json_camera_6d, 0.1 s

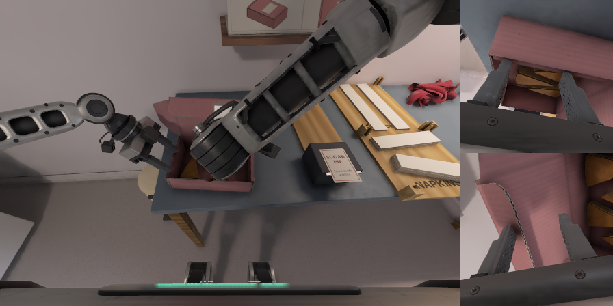R -2 -68 422, 5 -31 95, -4 95 31, 54. L -173 16 498, 55 53 65, 6 -80 60, 60. Base. Head 0 53. Camera 489, 0 -60 -80
{"right": {"position": [-0.002, -0.068, 0.422], "rotation": [0.998, 0.053, -0.037, -0.039, 0.950, 0.310], "gripper": 0.054}, "left": {"position": [-0.173, 0.016, 0.498], "rotation": [-0.835, 0.286, 0.470, 0.063, -0.798, 0.599], "gripper": 0.060}, "base": [0.000, 0.000, 0.000], "head": [-0.002, 0.926]}

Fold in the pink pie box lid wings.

{"right": {"position": [-0.002, -0.063, 0.432], "rotation": [0.998, 0.054, -0.037, -0.048, 0.991, 0.127], "gripper": 0.053}, "left": {"position": [-0.173, 0.021, 0.504], "rotation": [-0.838, 0.284, 0.465, 0.064, -0.797, 0.601], "gripper": 0.060}, "base": [0.000, 0.000, 0.000], "head": [-0.001, 0.926]}
